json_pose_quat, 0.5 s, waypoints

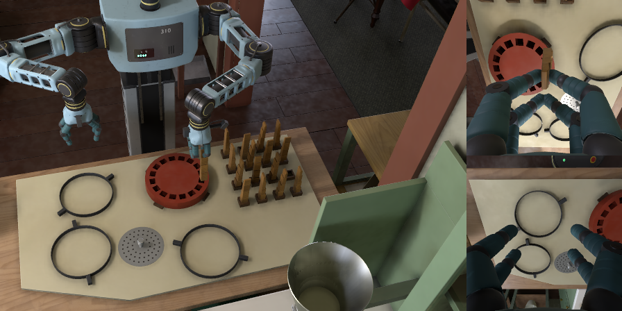R 393 -291 1139, 0 0 -100, 0 100 0, 65, tips 19 -40 131, 19 41 131, -19 41 131, -19 -40 131. L 526 52 1116, -1 1 -100, 100 1 -1, 1, tips 19 10 130, 19 -8 130, -19 -5 130, -19 5 130. Base. Camera 1637 -260 2455, -61 24 -76, 28 96 7
{"right": {"position": [0.393, -0.291, 1.139], "rotation": [0.001, 0.000, -1.000, 0.000], "gripper": 0.065, "thumb": [0.019, -0.040, 0.131], "index": [0.019, 0.041, 0.131], "middle": [-0.019, 0.041, 0.131], "ring": [-0.019, -0.040, 0.131]}, "left": {"position": [0.526, 0.052, 1.116], "rotation": [0.004, -0.705, -0.709, 0.000], "gripper": 0.001, "thumb": [0.019, 0.010, 0.130], "index": [0.019, -0.008, 0.130], "middle": [-0.019, -0.005, 0.130], "ring": [-0.019, 0.005, 0.130]}, "base": [0.000, 0.000, 0.000]}

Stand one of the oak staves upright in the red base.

{"right": {"position": [0.393, -0.292, 1.139], "rotation": [0.000, 0.000, -1.000, 0.000], "gripper": 0.064, "index": [0.019, 0.040, 0.131], "middle": [-0.019, 0.040, 0.131]}, "left": {"position": [0.531, -0.020, 1.056], "rotation": [-0.001, -0.708, -0.706, -0.002], "gripper": 0.000, "thumb": [0.019, -0.018, 0.112], "index": [0.019, 0.033, 0.097], "middle": [-0.019, 0.033, 0.096], "ring": [-0.019, -0.033, 0.096]}}
